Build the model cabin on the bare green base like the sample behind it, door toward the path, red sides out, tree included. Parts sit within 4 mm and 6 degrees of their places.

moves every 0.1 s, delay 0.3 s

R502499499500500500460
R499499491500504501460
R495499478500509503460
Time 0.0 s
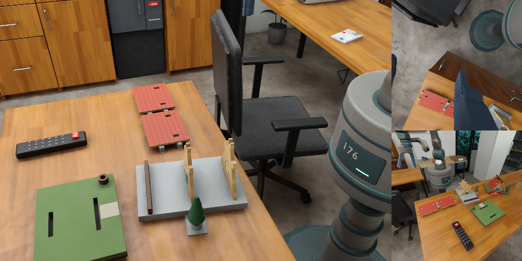C539 R536594491500600500547500412090e614492451

R491498466500516505460
R490499460500522507477
R490500460500526509500
R491501461499527510500
R492501463498526511500
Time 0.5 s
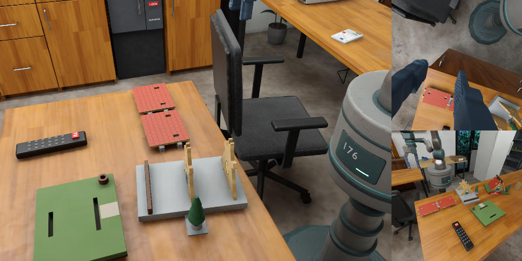C539 R533594480495600501528503404036e617491447

R492501464497525510500
R493500465497523510500
R493501467497522509500
R495501468496521508500
R495502470496520507500
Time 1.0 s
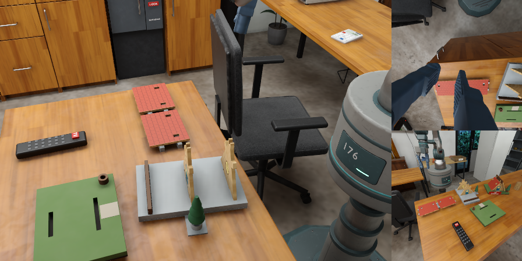C539 R528595461479598505483501401030e624489441

R496501470497519506500
R496501470497518505500
R496501470497517504500
R496502470497517502500
R496503468498517501500
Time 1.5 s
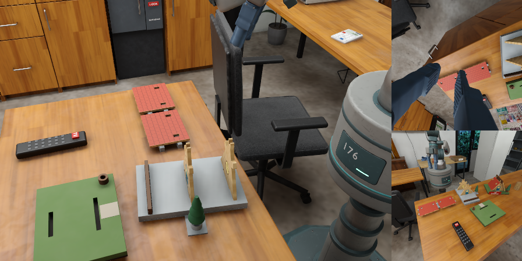C539 R525597445471595509451493413030e627488438

R496503465498517500500
R496504461498518499500
R496505457499519497500
R496506451500521495500
R495507445501523494500
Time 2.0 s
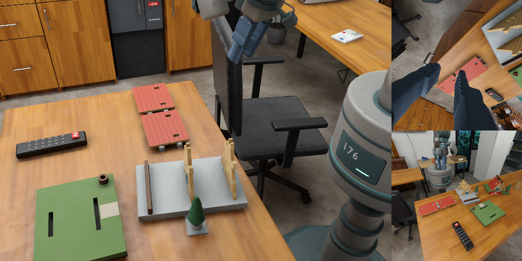C539 R522598429473595515427490432030e621489434

R495508442502525494500
R495510441503526495500
R497510447503523497500
R498510456502517499500
R499507473501510501500
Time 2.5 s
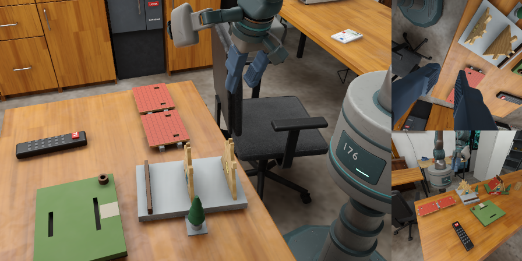C539 R520603401490596526406499467030e603496420

R500503488500505501500
hold
R501499502499500500500
hold
R500502501
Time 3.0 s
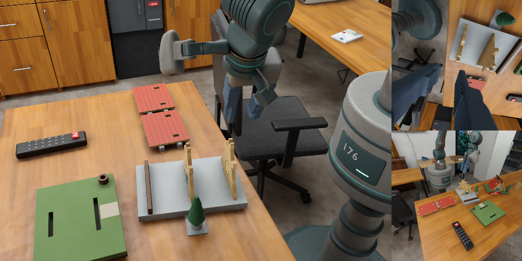C539 R519606388495595530401500484030e596501412

R499512501
R497524502500499500500
R496531502
R497532502
R500533502
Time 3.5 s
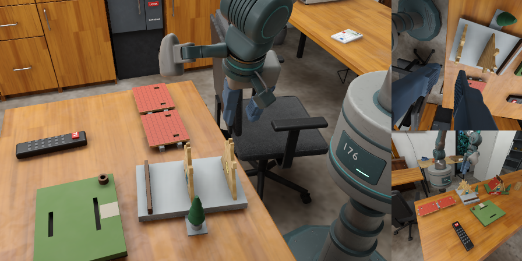C539 R518611389495596529401500483030e593503411

R502533501
R502531501
R502528500
R502523500
R503519501
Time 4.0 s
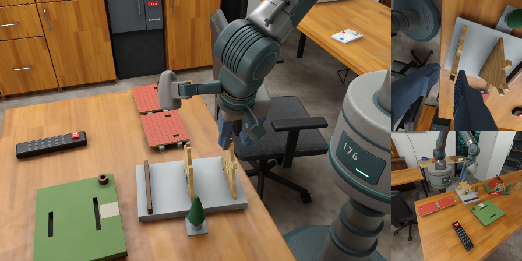C539 R517628389495596529401500483030e586508407

R503513501
R502509501
hold
hold
hold
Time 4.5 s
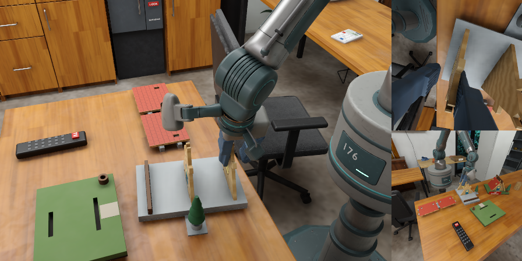C539 R518638389495596529402500483030e583511405

hold
hold
R501498501
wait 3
R501498500500500500470
hold
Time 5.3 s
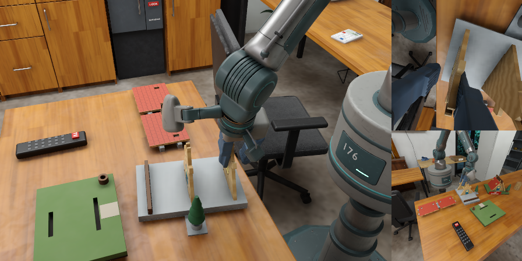C539 R518638389495596529402500483030e583511405

hold
hold
hold
hold
R501498501
R501495501
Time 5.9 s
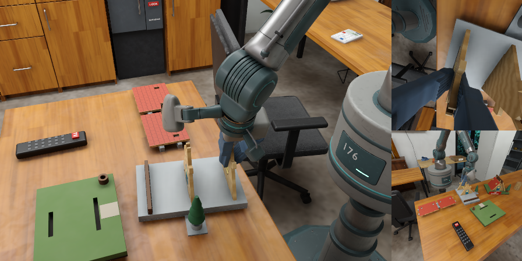C539 R518637389495596529402500483007e583511405

R501490501
R501482500
R501476499499498500500
R502471496497489500500
R503469492494480499500
R503471489492474498500
R502475487491472498500
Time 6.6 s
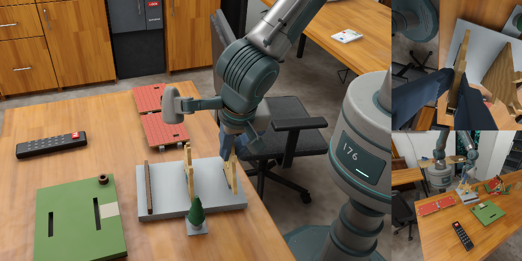C539 R518630389494596528402500480007e588507408

R501479486491471500500
R500480484492470501500
R499481483493470503500
R497481482494470503500
R495482482495470504500
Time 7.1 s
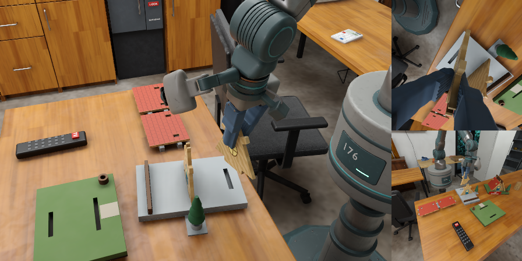C539 R519618383487599511421496438007e597500414

R494483481497469504500
R493485480499469503500
R491486479500469502500
R490489480501469500500
R489491480502469499500
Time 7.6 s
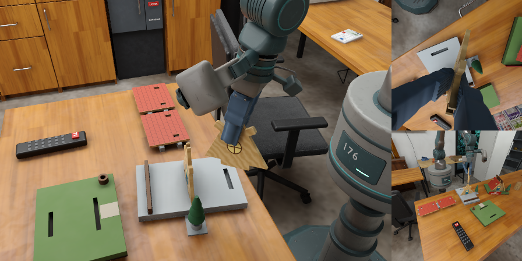C539 R516609373480598494464487408007e601498416

R488492480503469498500
R487493480503469497500
R486495481503469497500
R485497482502469497500
R485498483501470497500
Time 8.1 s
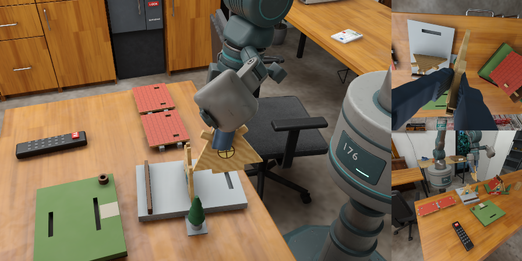C539 R511605363487598489517491402007e594502412

R484499484500470498500
R483500484498472499500
R484501486497476500500
R490501491497485501500
hold
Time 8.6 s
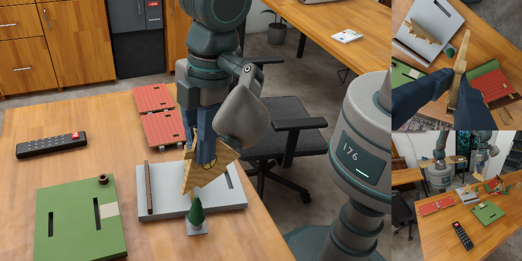C539 R502604353498599488564492424007e582512405

hold
hold
hold
B504499497
B514496491
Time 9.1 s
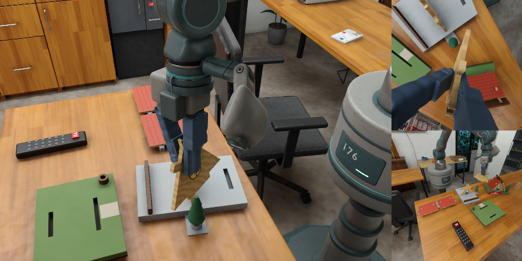C539 R499605350500599484577490437007e580514404

B528492482
B541488474
R497500501500500499500 B551485468
R500498502 B556483465
B556483465
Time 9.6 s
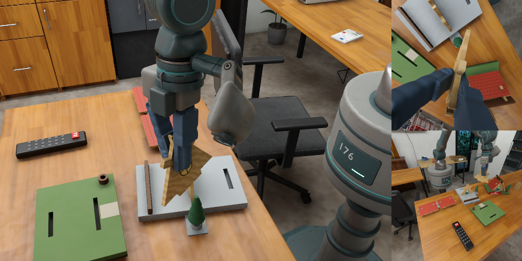C539 R489605353499599485575491434007e568515405

B551484467
B543487472
B532490480
R503498500 B518495489
hold
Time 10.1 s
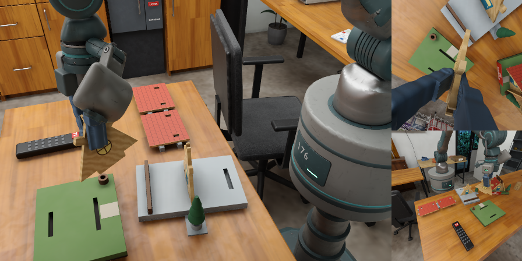C539 R452605368498599485566490426007e538514410

hold
hold
hold
hold
hold
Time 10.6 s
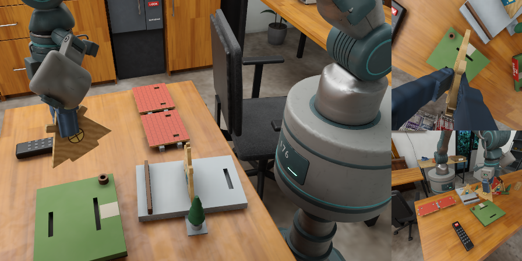C539 R444604372497599485564490424007e533514411

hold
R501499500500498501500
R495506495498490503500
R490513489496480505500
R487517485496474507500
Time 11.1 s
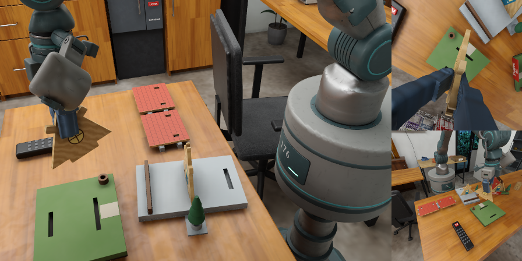C539 R444605372497599485564490424007e533514411

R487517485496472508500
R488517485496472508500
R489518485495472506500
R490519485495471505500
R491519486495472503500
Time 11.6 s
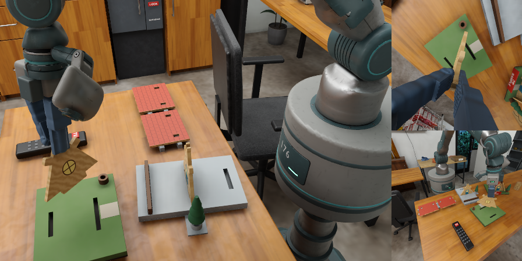C539 R438612366495597478589494454000e527520409

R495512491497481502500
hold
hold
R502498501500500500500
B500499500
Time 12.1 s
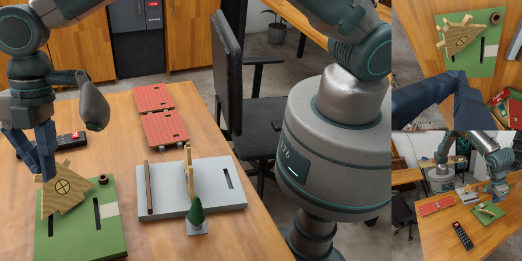C539 R433621359501595470600497495000e520529407

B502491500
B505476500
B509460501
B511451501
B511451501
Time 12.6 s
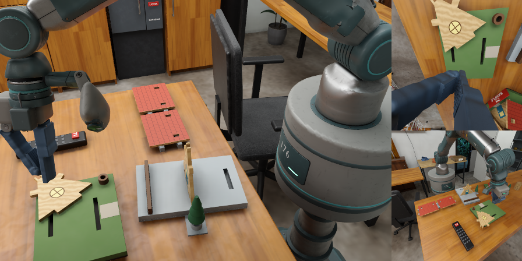C539 R433621360501596471600497495000e517530410

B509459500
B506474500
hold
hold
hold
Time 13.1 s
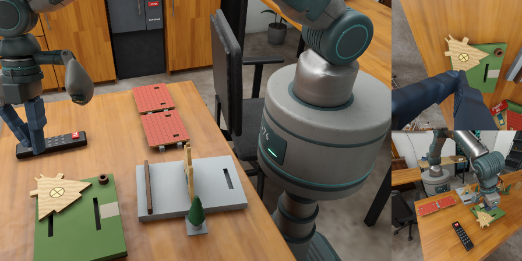C539 R422621379501595470600497495000e508530427

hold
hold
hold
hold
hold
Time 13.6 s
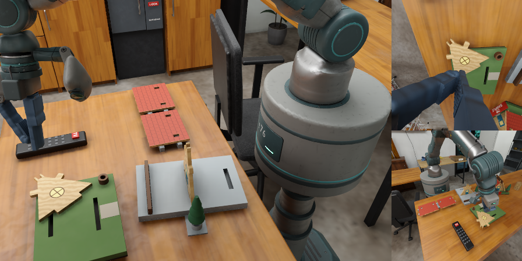C539 R421621381501595470600497495000e507530429

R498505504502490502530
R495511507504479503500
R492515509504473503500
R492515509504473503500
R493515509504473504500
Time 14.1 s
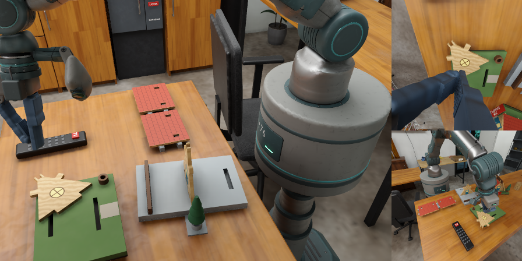C539 R420623382503596473600499508000e505533428

R493515509504473503500
R493516508504473503500
R493517509504473502500
R495517507504474502500
R496515506503476501500
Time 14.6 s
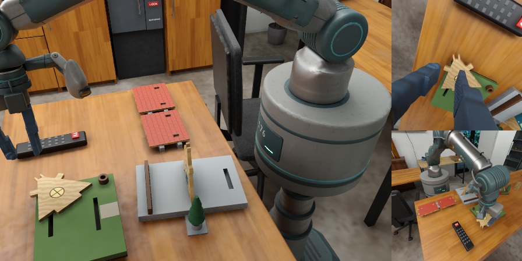C539 R415631386509598482584502554030e498545426

R498510504502484501500
hold
hold
hold
hold
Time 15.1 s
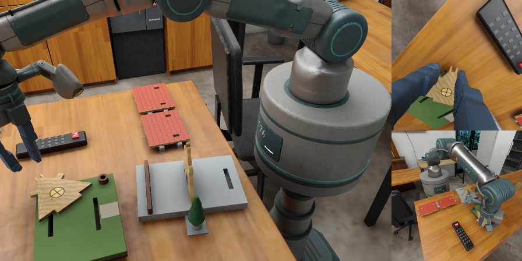C539 R412638389512599490562500578030e494555425

R502511503500501500500
R503522506
R504527505
R503522502500501500500
R504517499
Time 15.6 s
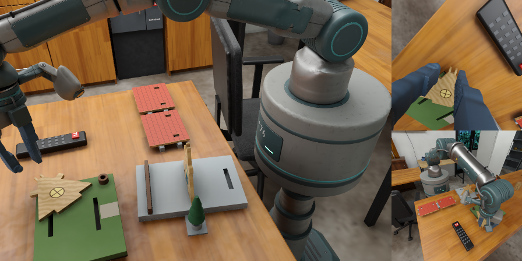C539 R413642389512599490563500578030e493556425

R504513499
R503506499
hold
hold
hold
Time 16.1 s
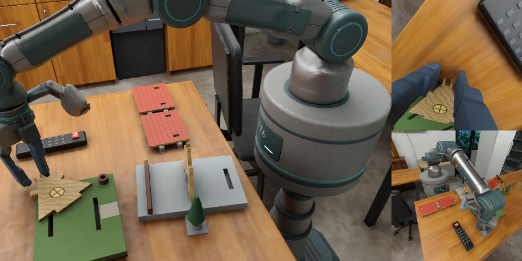C539 R414651389513599490564500577030e493559424

hold
R501499501
R501501500
R501504499
R502504499
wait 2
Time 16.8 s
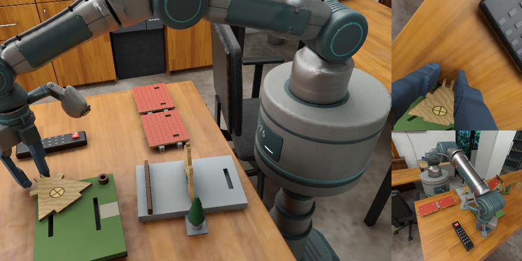C539 R413652389512599490564500577030e492559424

hold
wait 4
R502499501500500500470
hold
hold
hold
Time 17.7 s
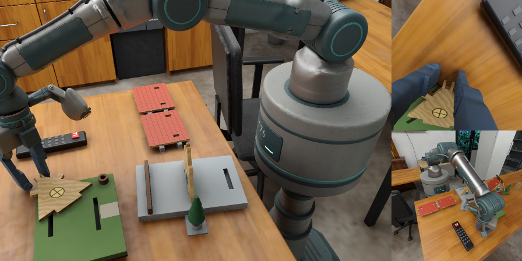C539 R414652389512599490564500577028e492560424

hold
R501498500
R501496500
R501492500
R502488500
R502485500
R502483501
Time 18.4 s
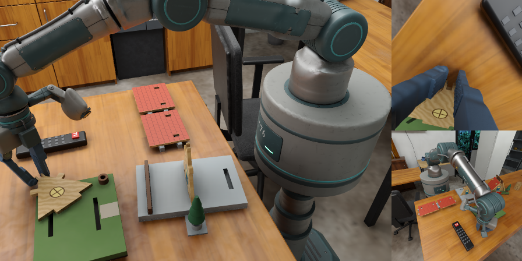C539 R413652389512599490564500577017e492559424

R501481501
R501484501
hold
R502497500
hold
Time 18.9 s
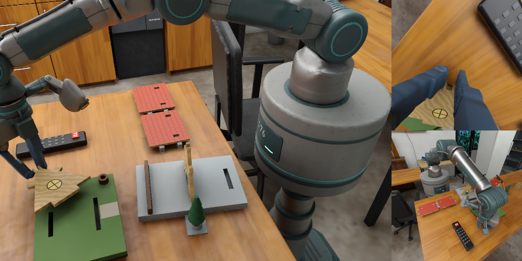C539 R414645389512599490564500577017e494556424

hold
R503485498504498508500
R504473495508496516500
R507464490512494522500
R508468489516494524500
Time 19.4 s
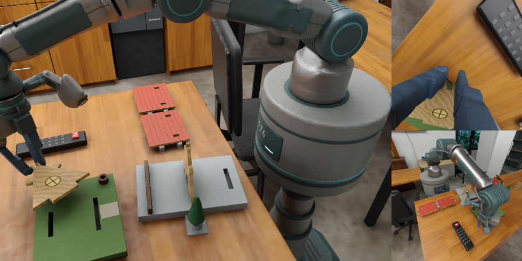C539 R413643389510599492563500578017e495553424

R507472487518493524500
R507474486518491523500
R507475485515489523500
R507476485512487523500
R507479486509486521500
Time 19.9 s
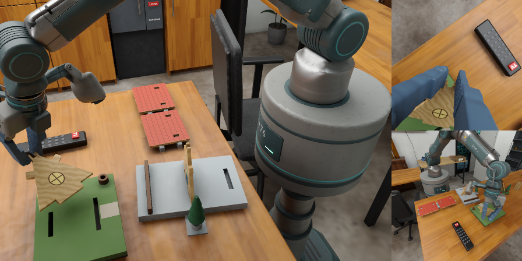C539 R416628383470594515552503585017e513529415

R505482487506486519500
R504485488503486517500
R504487489502487515500
R504489490501488514500
R503489491500490513500
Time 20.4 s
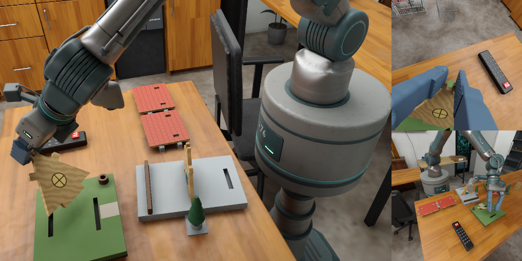C539 R419618375435575515529506596017e526518412

R504491491500490512500
R504491492500490511500
R504493492500490511500
R503493492499491511500
R503492491499491512500
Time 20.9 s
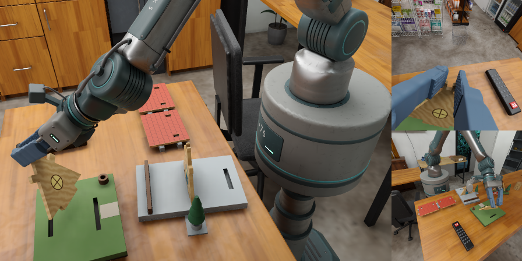C539 R421615370420560503511509599017e530515413

R504492490499490514500
R505493487499488517500
R505496485499487519500
R504503485500486520500
R503508487500487520500
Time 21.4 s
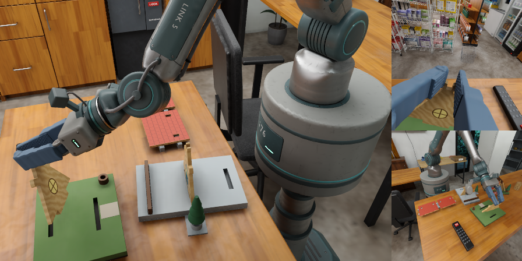C539 R422612365410542488492511599017e532514413

R503508492500492513500
hold
hold
R501497502500500500500
hold
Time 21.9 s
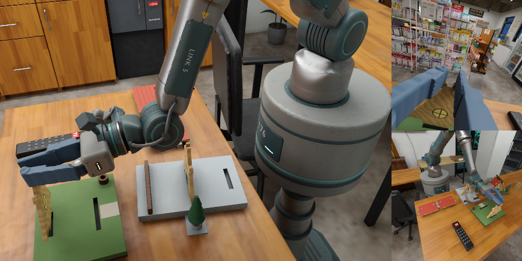C539 R424614358406515470471506595017e524523408

R500500502
R501503501500499500500
R501504501
R500505501
R500505502
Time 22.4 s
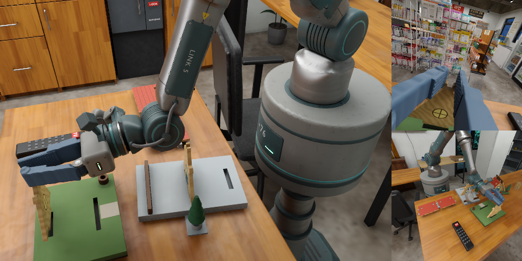C539 R424615358406515470470506595017e524523408

R501505502
R501503502
R500502503
R500501503501500500500
R501502501502500500500
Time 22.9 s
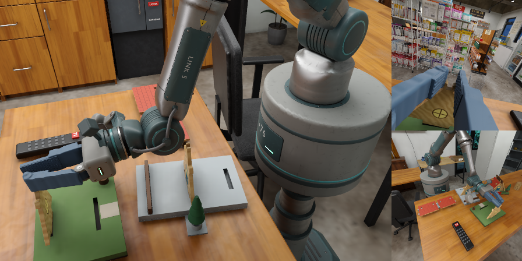C539 R424618358406515469470506595017e523525407

R502502498503500501500
R503503497504500501500
R502502497504500501500
R502502497504500501500
R502502497503500501500
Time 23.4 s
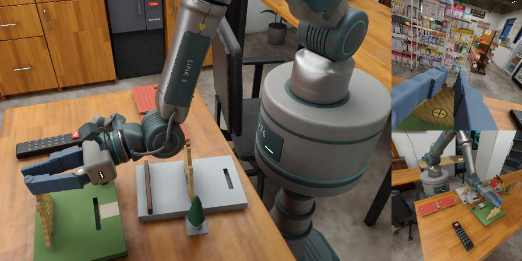C539 R424619357406516470470502595017e522526406

hold
hold
hold
R501499502500500500513
hold
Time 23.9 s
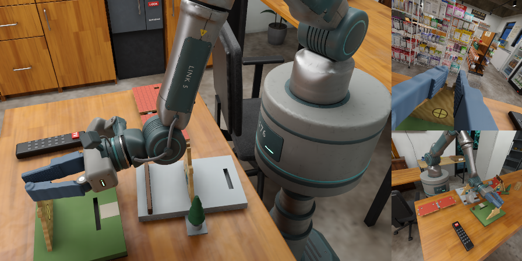C539 R425621356406516470470498595017e522527404

hold
hold
hold
hold
hold
hold
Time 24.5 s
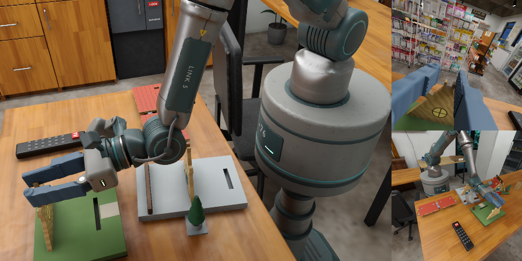C539 R425621356406516471470498595030e522527404

R500498501
hold
R500498502
hold
hold
